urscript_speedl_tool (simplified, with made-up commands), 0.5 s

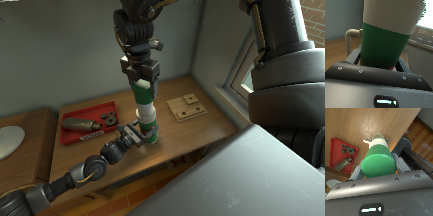R -66 318 350, 0 100 0, 89 0 -46, 73. L -60 527 359, 70 -1 71, 71 0 -70, 82. Base. Camera 658, 0 76 65, 100 0 0

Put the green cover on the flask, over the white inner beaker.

right: speedl(in_tool([-0.006, -0.004, 0.017, 0.01, 0.00, 0.00]), a=5)
right: rq_move(108)
left: speedl(in_tool([0.000, 0.000, 0.000, 0.00, 0.00, 0.00]), a=5)
left: rq_move(87)
set_base([0.000, 0.000, 0.000])
